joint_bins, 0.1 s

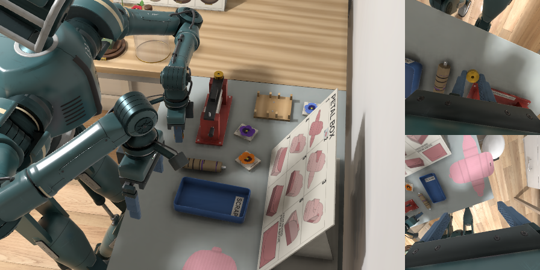R joints 129 54 -98 98 -63 110 -132, 407 -273 367, 0 0 -100, 0 -100 0, 110. L joints 53 49 -69 135 67 -100 -85, 302 160 55, 1 0 -100, -27 96 -1, 27. Torso joints 367. Base. Camera 765 -936 1305, -23 65 -73, 95 31 -3

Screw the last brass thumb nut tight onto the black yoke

128 128 128 128 128 128 128 255 150 131 124 128 147 129 158 50 128 128 128 128
